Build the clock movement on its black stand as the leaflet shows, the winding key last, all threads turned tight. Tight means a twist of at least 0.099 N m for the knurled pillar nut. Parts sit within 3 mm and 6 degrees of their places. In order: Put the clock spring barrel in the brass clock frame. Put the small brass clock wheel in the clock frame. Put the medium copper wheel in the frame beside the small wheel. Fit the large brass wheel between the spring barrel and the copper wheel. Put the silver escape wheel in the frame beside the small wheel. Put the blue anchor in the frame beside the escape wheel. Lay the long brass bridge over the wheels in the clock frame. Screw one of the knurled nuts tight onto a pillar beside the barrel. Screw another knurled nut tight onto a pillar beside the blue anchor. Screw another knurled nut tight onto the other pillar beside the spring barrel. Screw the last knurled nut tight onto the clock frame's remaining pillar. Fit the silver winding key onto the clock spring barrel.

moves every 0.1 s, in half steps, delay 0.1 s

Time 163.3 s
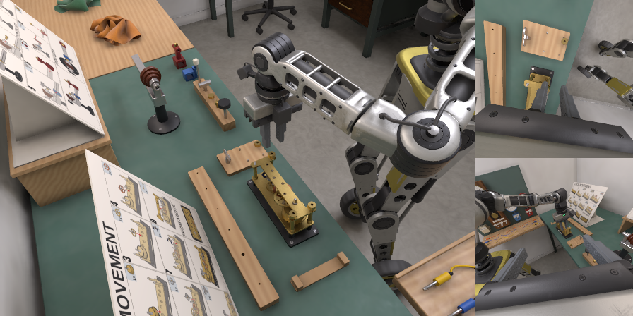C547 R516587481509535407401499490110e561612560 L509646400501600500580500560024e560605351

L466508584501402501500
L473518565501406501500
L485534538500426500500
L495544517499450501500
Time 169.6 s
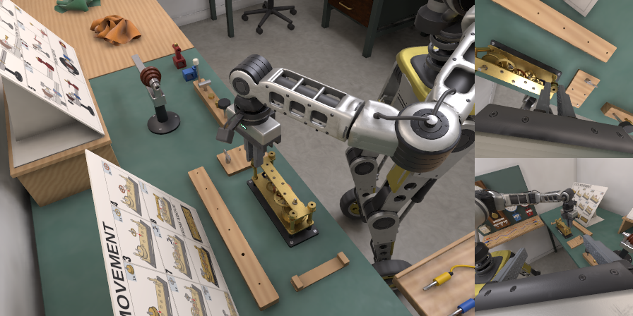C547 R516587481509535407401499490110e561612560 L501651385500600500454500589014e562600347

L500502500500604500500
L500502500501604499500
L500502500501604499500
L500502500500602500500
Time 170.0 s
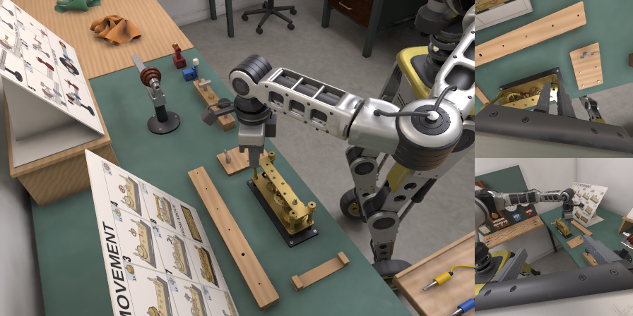C547 R516587481509535407401499490110e561612560 L501651385500600500530500595014e562598346

L500502500500602500500
L500502500500604500500
L500502500500604500500
L500502500500604500500
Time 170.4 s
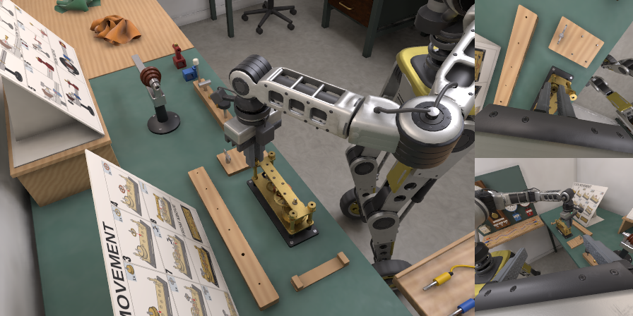C547 R516587481509535407401499490110e561612560 L501651385500600500588500547014e562596346

L500502500500604500500
L500502500500604500500
L500502500500604500500
L500502500500602500500
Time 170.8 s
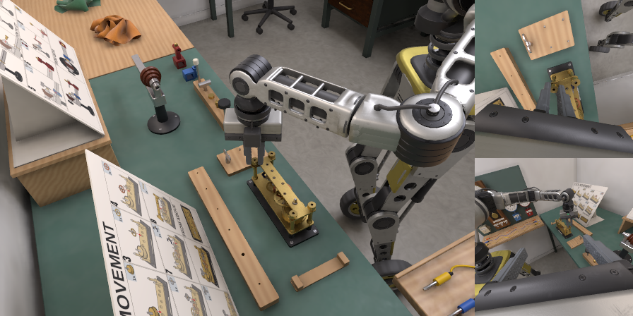C547 R516587481509535407401499490110e561612560 L501651385500600500596500471014e561595345

L500502500500602500500
L500502500500604500500
L500502500500604500500
L500502500500604500500
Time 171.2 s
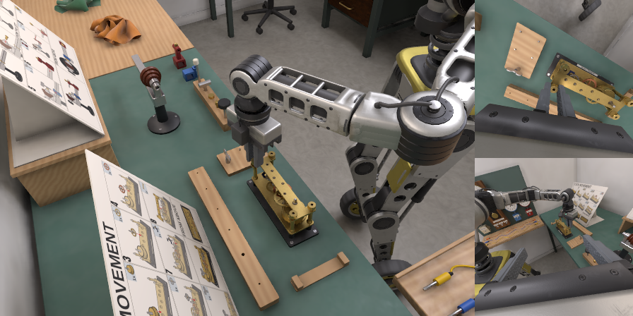C547 R516587481509535407401499490110e561612560 L501651385500600500548500412014e561594345

L500502500500604500500
L500502500500596500500
L500502500500560500500
hold
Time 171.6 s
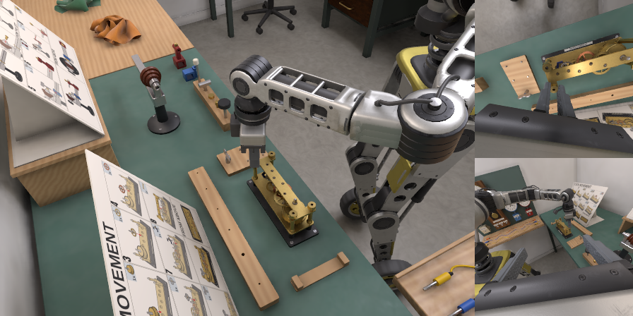C547 R516587481509535407401499490110e561612560 L501651385499600500486500401014e561593345

hold
hold
L500502500499500499510
L500502500499500499507
hold
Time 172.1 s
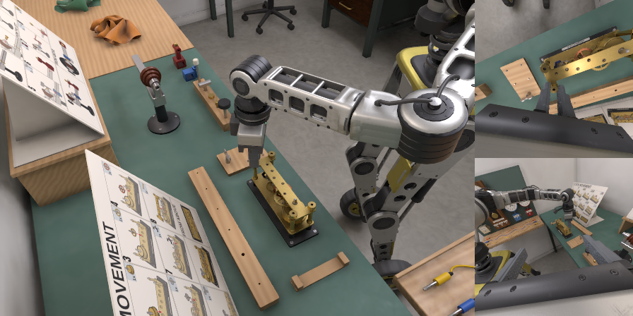C547 R516587481509535407401499490110e561612560 L501651385500600500484500401024e561593345

hold
L500498500501476501500
L500498500501434501500
L500500500500406500500
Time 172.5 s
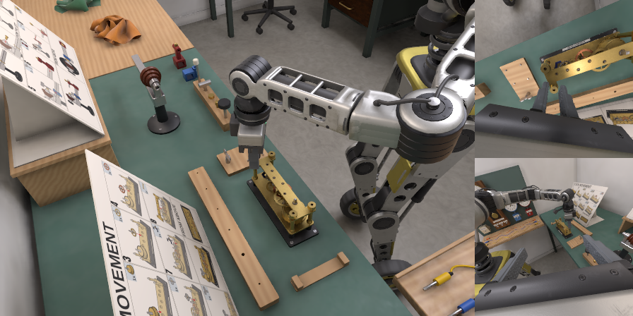C547 R516587481509535407401499490110e561612560 L501651385500600500498500400021e561593345

L500500500500396500500
L500500500500396500500
L500500500500396500500
L500500500500396500500e499502501
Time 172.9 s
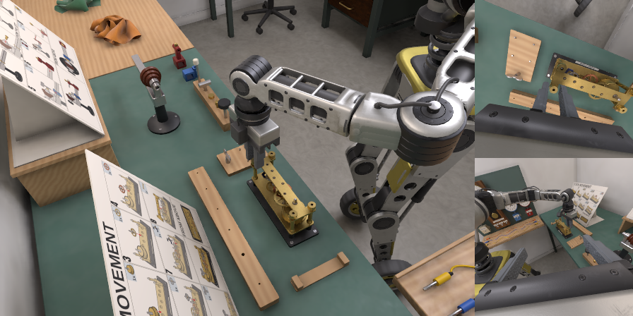C547 R516587481509535407401499490110e561612560 L501651385500600500568500427021e561595345

L500500500500396500500
L500500500500396500500
L500502500500396500500
L500502500500394500500
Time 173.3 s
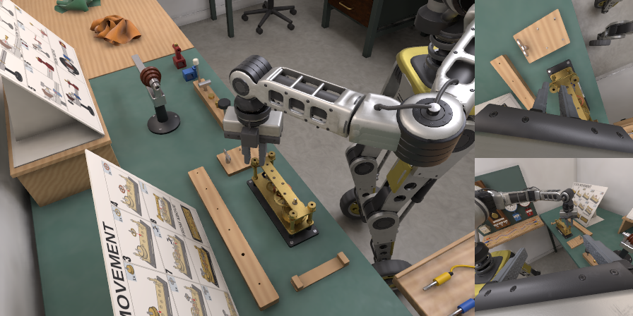C547 R516587481509535407401499490110e561612560 L501651385500600500599500487021e561595345

L500500500500394500500
L500500500500396500500
L500500500500396500500
L500500500500396500500
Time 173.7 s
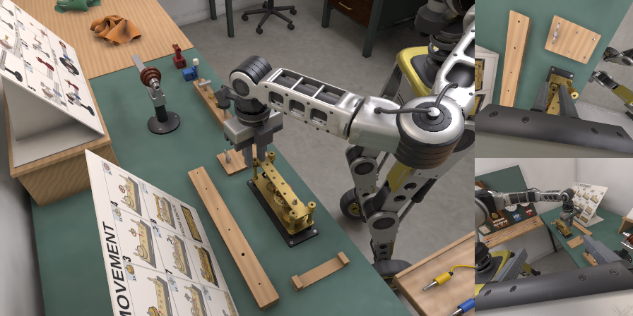C547 R516587481509535407401499490110e561612560 L501651385500600500579500561021e562597346

L499500501500396500500
L500500500499396499500
L500500500499396499500
L500500500499396501500
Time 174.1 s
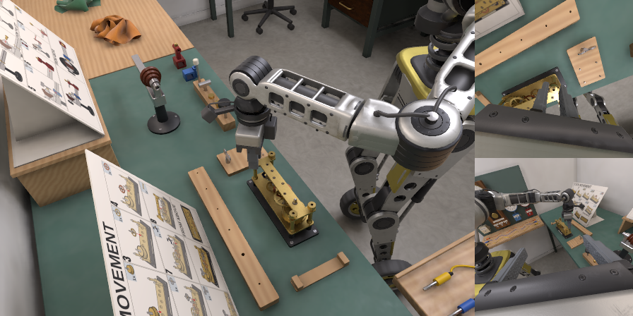C547 R516587481509535407401499490110e561612560 L501651385500600500503500600021e562599347

L500500500499396501500
L500500500500396500500e500502500
L500500500500396500500
L500500500500396500500
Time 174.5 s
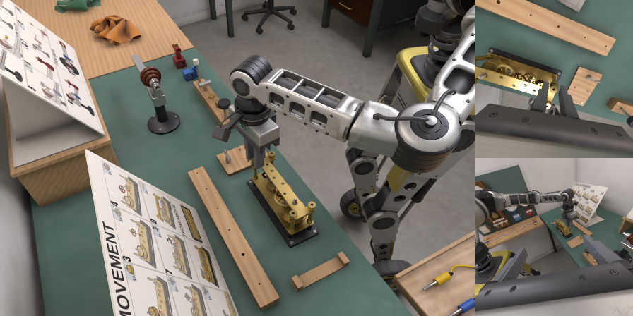C547 R516587481509535407401499490110e561612560 L501651385500600500432500573021e562600347

L500502500500396500500
L500500500500396500500
L500500500500396500500
L500500500500396500500
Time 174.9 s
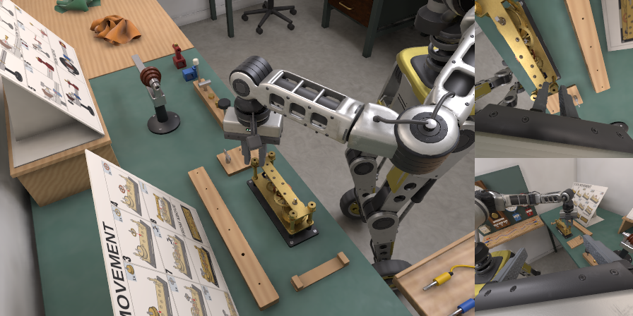C547 R516587481509535407401499490110e561612560 L501651385500600500400500504021e562603347

L500502500500394500500
L500502500499418499500
L500500500500462500500
L500500500500490500500
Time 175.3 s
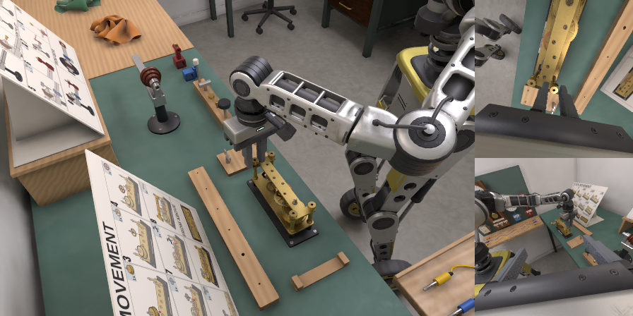C547 R516587481509535407401499490110e561612560 L501651385500600500417500444021e562604348

hold
hold
L500500500500502500479
hold
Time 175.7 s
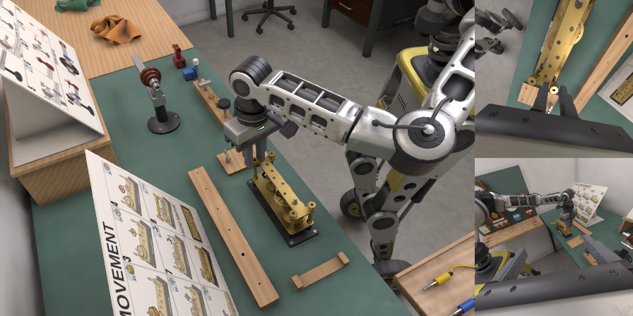C547 R516587481509535407401499490110e561612560 L501651385500600500419500441021e563604348

hold
hold
L500500500500522500500
L500500500500564500500
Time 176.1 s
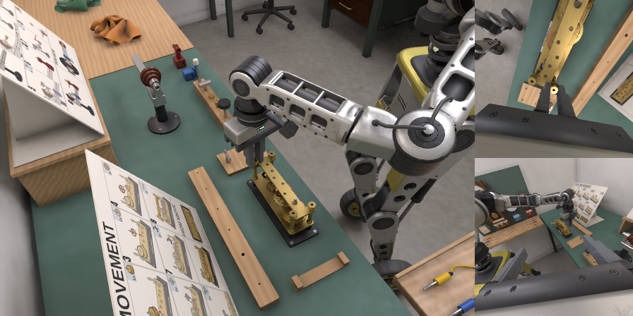C547 R516587481509535407401499490110e561612560 L501651385500600500418500443014e562604348

L500500500500594500500
L500500500500604500500
L500500500500604500500
L500500500500604500500
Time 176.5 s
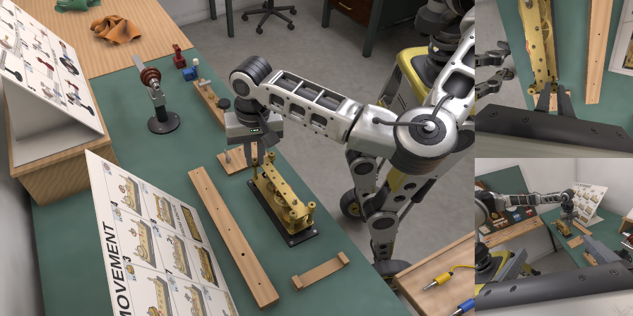C547 R516587481509535407401499490110e561612560 L501651385500600500400500508014e562602347

L500500500500604500500
L500500500501604499500
L500500500501604499500
L500500500500604500500
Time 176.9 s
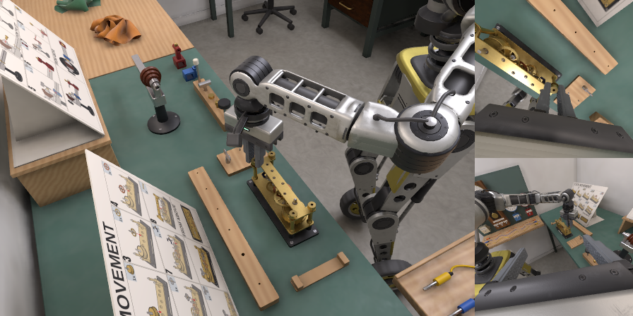C547 R516587481509535407401499490110e561612560 L501651385500600500435500576014e562600347

L500500500500606500500
L500500500500606500500
L500500500500604500500
L500500500500604500500
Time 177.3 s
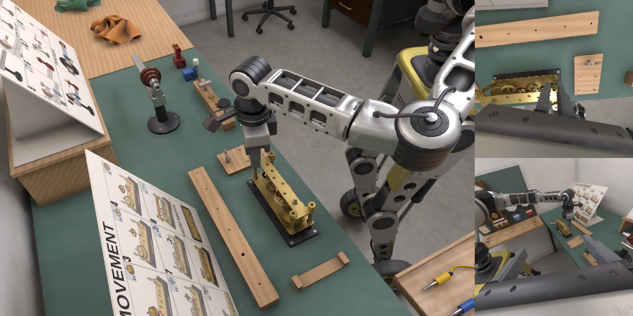C547 R516587481509535407401499490110e561612560 L501651385500600500498500600014e562599346

L500500500500604500500
L500500500500604500500
L500500500500604500500
L500500500501604499500
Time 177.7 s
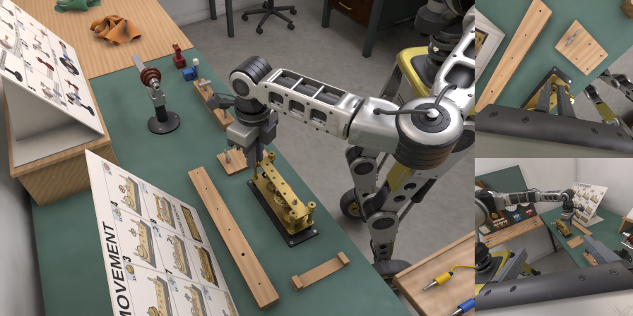C547 R516587481509535407401499490110e561612560 L501651385500600500569500572014e562597346

L500500500501604499500
L500500500500604500500
L500500500500606500500
L500500500500606500500
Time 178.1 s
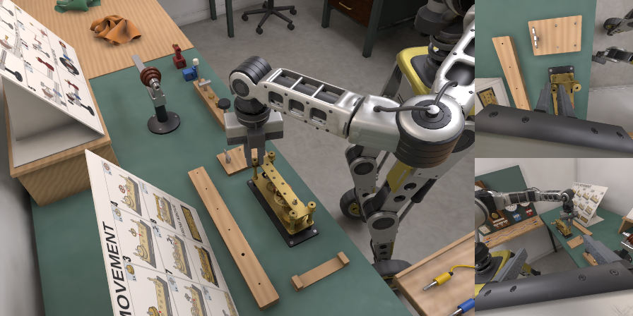C547 R516587481509535407401499490110e561612560 L501651385500600500600500502014e561596346

L500500500500604500500
L500500500500604500500
L500500500500604500500
L500500500500604500500
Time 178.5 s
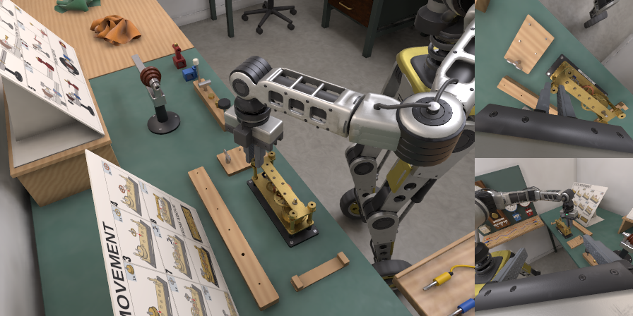C547 R516587481509535407401499490110e561612560 L501651385500600500565500424014e561594345

L500500500500604500500
L500500500500604500500
L500500500500582500500
L500500500500540500500
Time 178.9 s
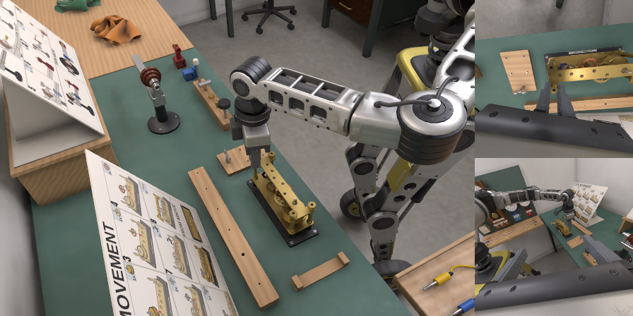C547 R516587481509535407401499490110e561612560 L501651385500600500494500400014e561593345

hold
hold
L500500500500500500510
L500500500500500500507
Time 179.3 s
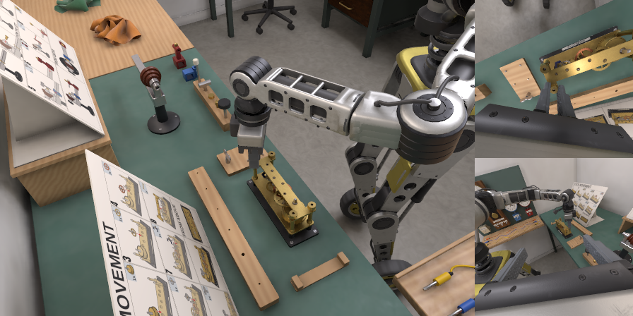C547 R516587481509535407401499490110e561612560 L501651385500600500485500401014e561593345

hold
hold
L500500500500492500500
L500500500500456500500
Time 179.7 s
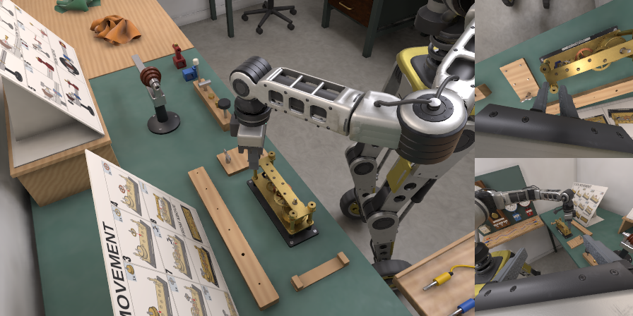C547 R516587481509535407401499490110e561612560 L501651385500600500485500401021e561593345

L500500500500418500500
L500500500500400500500
L500500500500396500500e499500501
L500500500500396500500
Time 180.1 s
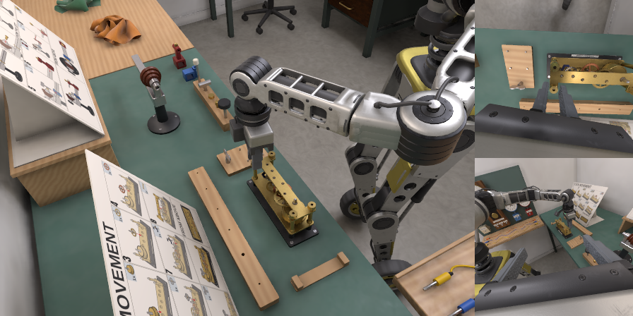C547 R516587481509535407401499490110e561612560 L501651385500600500544500410021e561594345

L500500500500396500500
L501500501500396500500
L500500500500396500500
L500500500500394500500
